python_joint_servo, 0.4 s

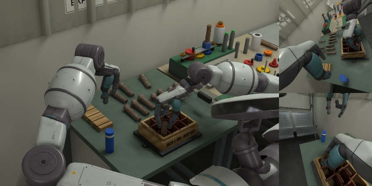R joints 114 59 -66 123 98 -60 24, 618 -80 115, -25 30 -92, 71 71 4, 7, tips 20 39 153, 24 76 155, 9 56 78. L joints 140 46 -79 99 105 -71 -5, 758 96 253, 0 0 -100, -49 87 0, 34, tips 21 -20 153, 21 -95 155, 9 -54 93. Torso joints 242. Base. Camera -321 857 1126, 64 -54 -55, -63 -78 3
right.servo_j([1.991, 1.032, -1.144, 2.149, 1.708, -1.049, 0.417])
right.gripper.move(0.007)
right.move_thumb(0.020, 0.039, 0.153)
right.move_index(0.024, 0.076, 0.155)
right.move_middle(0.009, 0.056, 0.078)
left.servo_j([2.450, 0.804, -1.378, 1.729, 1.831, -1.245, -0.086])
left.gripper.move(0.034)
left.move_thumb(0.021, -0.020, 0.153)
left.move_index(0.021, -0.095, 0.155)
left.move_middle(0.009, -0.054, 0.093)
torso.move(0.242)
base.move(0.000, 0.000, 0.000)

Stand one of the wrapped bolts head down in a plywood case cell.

right.servo_j([1.991, 1.031, -1.144, 2.151, 1.706, -1.049, 0.420])
right.gripper.move(0.009)
right.move_thumb(0.021, 0.038, 0.153)
right.move_index(0.024, 0.078, 0.155)
right.move_middle(0.009, 0.056, 0.079)
